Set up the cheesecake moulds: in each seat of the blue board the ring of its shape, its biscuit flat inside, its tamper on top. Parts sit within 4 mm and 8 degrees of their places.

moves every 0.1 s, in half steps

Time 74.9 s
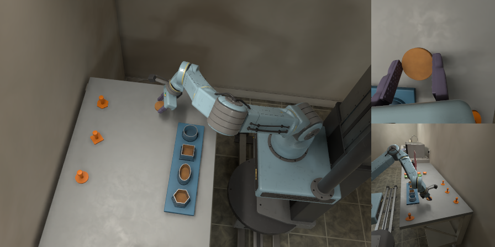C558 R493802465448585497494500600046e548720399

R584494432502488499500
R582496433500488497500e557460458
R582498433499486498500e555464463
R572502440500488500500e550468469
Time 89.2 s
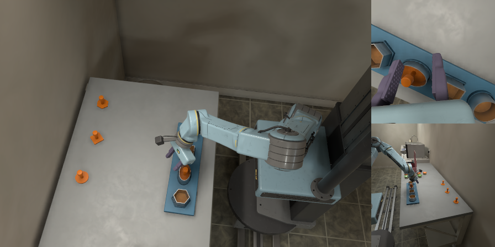C558 R503796399455586475451500587045e580712368

R408496546e422528539
R409498545497500503500e426530540
R408498543497498505500e428534542
R408498543
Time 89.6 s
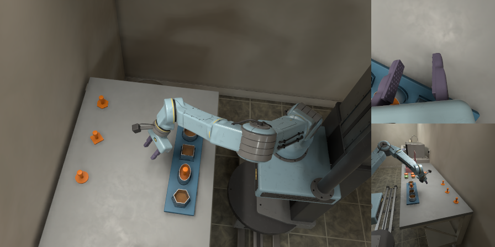C558 R485796408453584473450500587045e563719377

R408500543498500504500
R406500545498500504500
R408502543497498505500
R409504545e438552557
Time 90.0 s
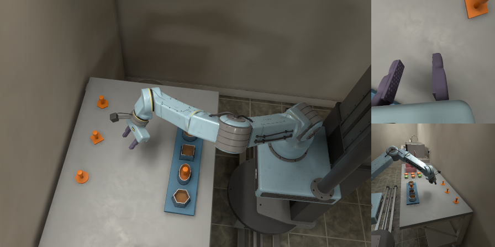C558 R464796418451583472450500586045e549727388

R408506543498500504500e438560560
R411506541498500504500e445558564
R415508540497498505500e450558570
R427510535
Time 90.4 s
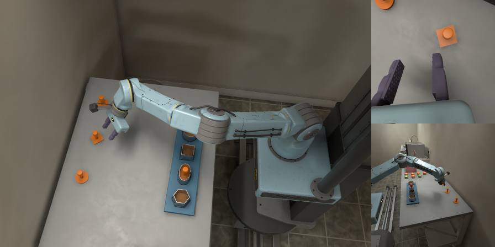C558 R442797428449581470449500586045e536740403

R441512527
R459510517498500504500
R475512508
hold
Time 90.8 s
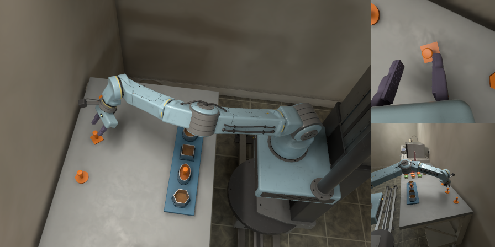C558 R433799433448580469449500586045e531748412

R497502500
hold
hold
R495510494500500500489
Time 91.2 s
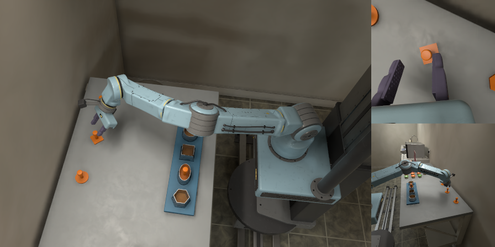C558 R432800433448579469449500586045e531748413

R491522489
R491534489
R495536491
R498534494
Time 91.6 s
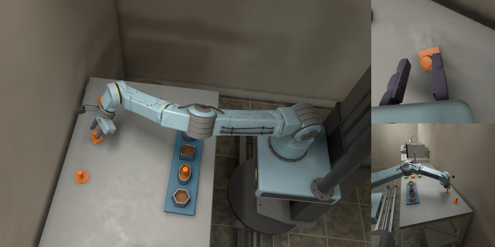C558 R430807430448579469449500586034e530753413

R500528497
R502518499
R502512499
hold
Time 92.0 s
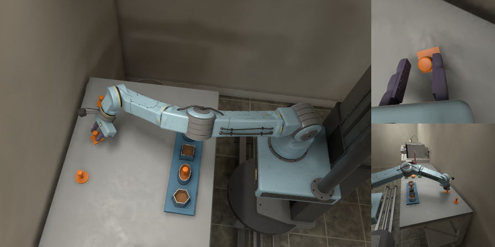C558 R431810430448579469449500586034e530755412

hold
R500500500
hold
R500500500500500500479
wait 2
